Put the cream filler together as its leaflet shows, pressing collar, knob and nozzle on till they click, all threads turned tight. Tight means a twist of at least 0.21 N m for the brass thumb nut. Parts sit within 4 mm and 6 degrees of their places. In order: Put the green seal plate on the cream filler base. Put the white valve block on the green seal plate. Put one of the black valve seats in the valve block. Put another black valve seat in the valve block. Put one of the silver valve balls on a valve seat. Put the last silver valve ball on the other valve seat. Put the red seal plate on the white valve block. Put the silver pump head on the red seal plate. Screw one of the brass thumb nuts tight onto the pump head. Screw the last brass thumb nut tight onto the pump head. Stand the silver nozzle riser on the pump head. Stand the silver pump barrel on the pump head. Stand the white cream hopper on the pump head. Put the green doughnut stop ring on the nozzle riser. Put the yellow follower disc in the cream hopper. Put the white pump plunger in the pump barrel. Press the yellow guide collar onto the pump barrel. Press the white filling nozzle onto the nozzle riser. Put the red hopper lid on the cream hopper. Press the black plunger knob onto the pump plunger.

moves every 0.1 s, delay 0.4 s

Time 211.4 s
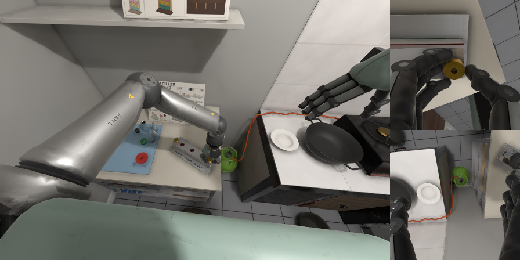C553 R586563312499600500400499510126t500425645i523574647m500574647r477574647e612491241 L515677329500600500585500447029t500522646i523488645m500476647r477488645e455560325

L497499500500441500500t500499500i500498501m500502500
L498499500500442500500t500499500m500503500
L498500499500442500500e497513498
L498500499500442500500
L498499499500443500500
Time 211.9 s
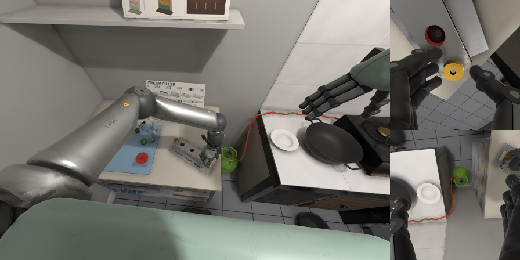C553 R586563312499600500400499510126t500425645i523574647m500574647r477574647e612491241 L514677330500600500585500553042t500529645i523474646m500470647r477474646e449570325

L498499499500444500500e500507498
L498499498500444500500e502499500
L498499498500443500500e502499500
L498499498500444500500e502501500
L499499498500444500500e502501500
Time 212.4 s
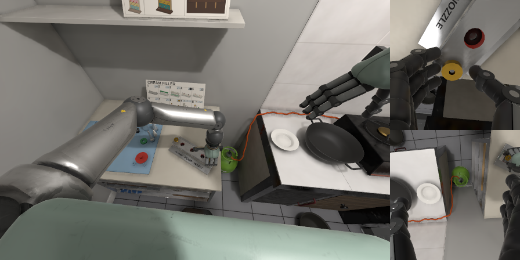C553 R586562312499600500400499510126t500425645i523574647m500574647r477574647e612491241 L514676330500600500491500600038t500529645i523473647m500473647r477473646e445578324

L499499498500444500500e503499500
L499499498500445500500e502499500
L499499498500444500500e502500500
L499499498500445500500e502500500
L499499499500444500500e501502499
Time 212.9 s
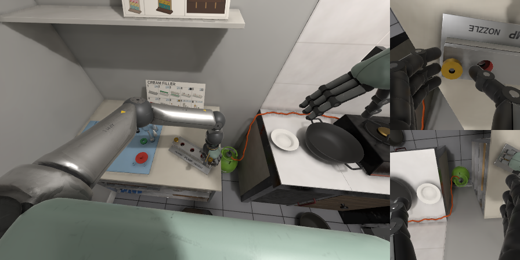C553 R586563312499600500400499510126t500425645i523574647m500574647r477574647e612491241 L513676329500600500408500539038t500529645i523473647m500473647r477473646e445578324

L500499499500444500500t500498500i500503500m500502500r500502500e501503499
L500500499500442500500t500495500i500505500m500505500r500504500
L500499499501448500500i500505500r500504500
L499499499501469500500t500495500i500505500m500505500r500504500e500506498
L499499499500490500500t500495500i500504500m500505500r500504500
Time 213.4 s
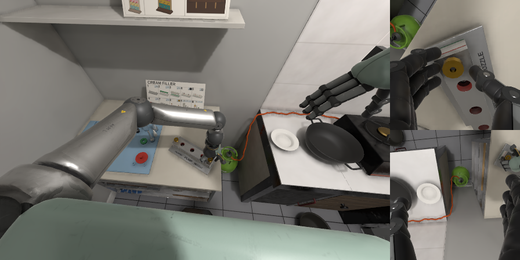C553 R586562312499600500400499510126t500425645i523574647m500574647r477574647e612491241 L514676329500600500414500449038t500529645i523473647m500473647r477473646e446578324

L499499499t500499500i500501500m500501500r500499500
Lt500495498i500502499m500503499r500501499
L499499499500506500500t500489496i500505498m500506498r500504499e502495501
L498499499500528500500t500484494i500508497m500509497r500508498e505481505
L498499499500549499500t500484494i500507498m500510497r500508498
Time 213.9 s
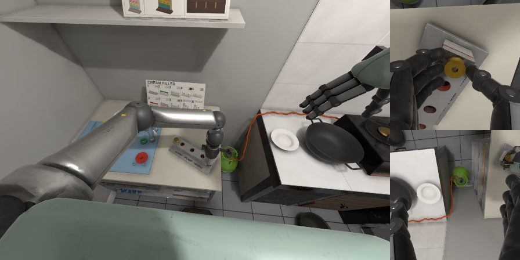C553 R586562312499600500400499510126t500425645i523574647m500574647r477574647e612491241 L514676329500600500480500402027t500523645i523480647m500478647r477479646e445581323

L499499500500557499500t500486494m500511496r500505498e506479505
L499499501500558500500t500487495i500504499m500514496r500504499
L499498501500558500500t500489496i500502500r500501500
L499498500500556500500t500492498i500500501m500512497r500499501
L499499499500557500500t500493498i500499501m500510498
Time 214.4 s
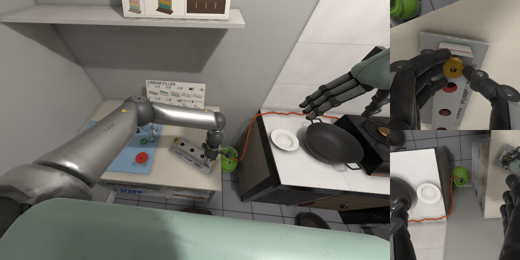C553 R586563312499600500400499510126t500425645i523574647m500574647r477574647e612491241 L514676329500600500444500417024t500519644i523487644m500477647r477485645e446576324

L499499499500559500500t500494498i500498501r500498501
L499499499499559500500t500496499i500497501m500509498r500497501
L499499499499558500500t500498499i500497501m500508498r500497501
L499499499500558500500t500499500i500497501r500497501e515482499
L498500498500558500500m500507499
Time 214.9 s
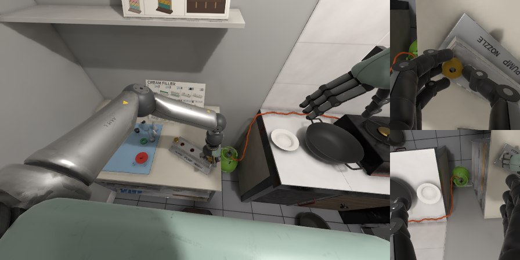C553 R586562312499600500400499510126t500425645i523574647m500574647r477574647e612491241 L514676329500600500401500512025t500518644i523489645m500476647r477487644e450567326

L498499499500559500500m500508498
L498499499500559500500t500497499m500509498e516481497
L498500499500557500500m500507498
L498500499500557500500t500497499e509493497
L498499499500556500500m500507498e501501500
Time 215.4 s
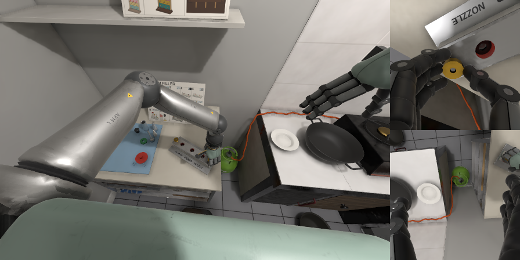C553 R586562312499600500400499510126t500425645i523574647m500574647r477574647e612491241 L514676329500600500466500594026t500520645i523485646m500477647r477483646e455557325

L498499499500555500500t500496499e501501500
L498500499500556499500t500495499e502500499
L498500499500556499500t500494498e500501500
L498499499500556500500e501501500
L498500499500556500500e501502500
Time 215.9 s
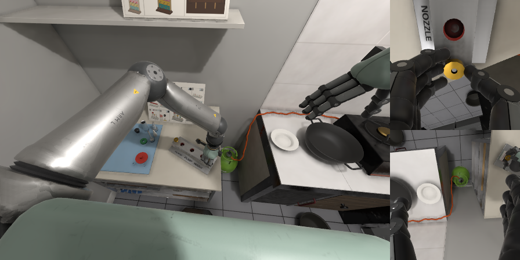C553 R586563312499600500400499510126t500425645i523574647m500574647r477574647e612491242 L514676329500600500568500573026t500521645i523485646m500478647r477483646e460551324

L497500499500557500500e501501500
L497499499500555500500e501500500
L497500499501555500500e501501500
L497500499500555500500t500493498i500501499r500501500e498505501
L497499499500542500500t500497499i500501500m500503499
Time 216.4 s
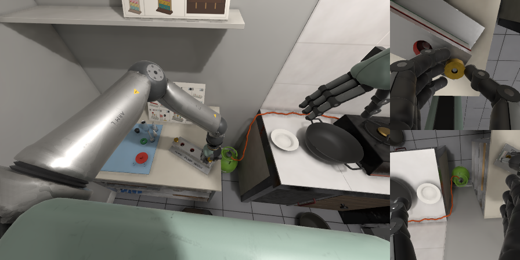C553 R586563312499600500400499510126t500425645i523574647m500574647r477574647e612491241 L514676329500600499599500486025t500522645i523485646m500479647r477483646e461551324

L497499499500523500500t500501500i500499500m500501500r500499500
L498499500500495500500m500499500
L499500499500465500500t500501500i500498500r500498500
L499500499501447500500t500501500i500498500m500499500r500498500
L499499500501442500500i500498500m500499500r500498500
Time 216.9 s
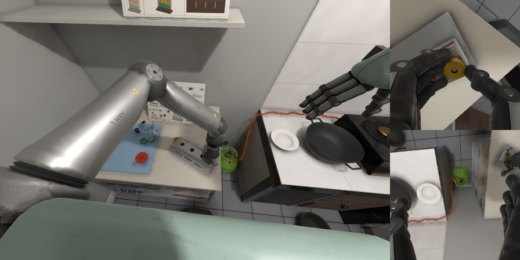C553 R586562312499600500400499510126t500425645i523574647m500574647r477574647e611491241 L514676329500600500534500406026t500521645i523486645m500478647r477483646e461550324

L500499501500441500500t500505500i500494500m500495500r500495500
L500500500500442500500t500507500i500491501r500493501
L499500500501441500500i500492501r500494501
L499499500501442500500t500502500i500494501m500499500r500496501
L499499500500442500500i500497500
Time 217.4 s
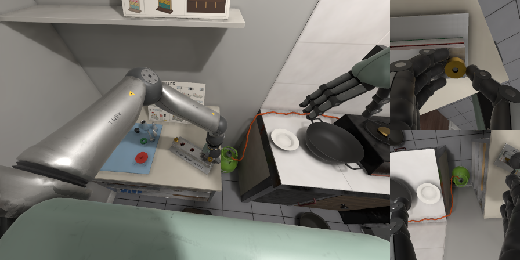C553 R586562312499600500400499510126t500425645i523574647m500574647r477574647e612491241 L514676329500600500583500444029t500524645i523483646m500477647r477481646e456556325

L499499499500440500500t500499500
L498499499500441500500r500499500
L499500499500441500500
L499500500500441500500
L498499499501442500500
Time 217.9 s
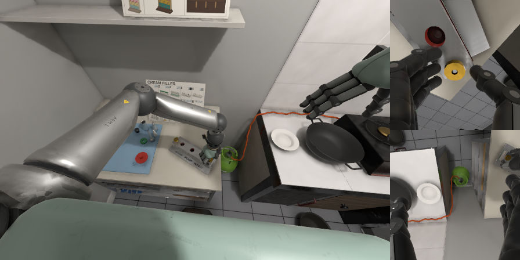C553 R586562312499600500400499510126t500425645i523574647m500574647r477574647e612491241 L514676329500600500587500549040t500530645i523474647m500473647r477474647e450567326

L498499499501442500500e500506498
L499499499500443500500e502501499
L499499499500443500500e502498500
L498500498500445500500e501503499
L498499498500444500500e501500500
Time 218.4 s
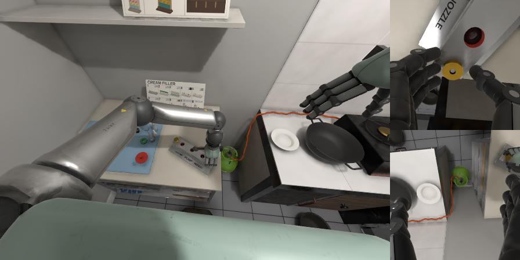C553 R586562312499600500400499510126t500425645i523574647m500574647r477574647e612491241 L514676329500600500493500600039t500529645i523473647m500473647r477473647e446578324

L498499498500443500500e501500500
L499499499500444500500e501502499
L499500498500445500500e501499500
L499499498500445500500e501499500
L500499498500443500500e502498500
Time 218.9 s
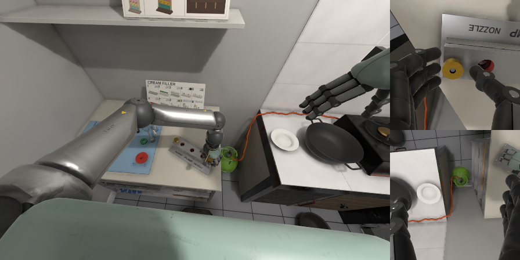C553 R586563312499600500400499510126t500425645i523574647m500574647r477574647e612491241 L514677329500600500414500551039t500529645i523473647m500473647r477473647e446578324

L499499499500443500500t500498500i500502500m500503500r500502500
L499499499501442500500t500495500i500505500m500506500r500506500e498511497
L499500498501446500500t500495500m500506500
L499499499500466500500t500495500i500505500m500506500r500506500
Lt500495500i500505500m500501500
